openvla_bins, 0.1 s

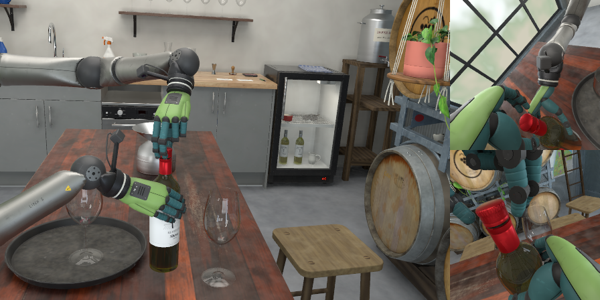R -144 127 1101, 23 39 89, 94 16 -31, 66, tips 15 4 124, 21 84 125, 4 86 125, -12 85 122, -27 82 109. L -140 -1 1061, -5 96 26, 16 -25 96, 50, tips 16 -14 124, 24 -78 126, 6 -80 125, -10 -41 60, -22 -41 54. Camera 1425, 6 -96 -29

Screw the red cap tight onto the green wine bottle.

128 128 128 128 128 128 136 128 128 128 128 128 128 128 128 128 128 128 128 128 128 128 128 128 128 128 128 128 141 128 128 128 128 128 128 129 129 128 128 128 128 128 127 130
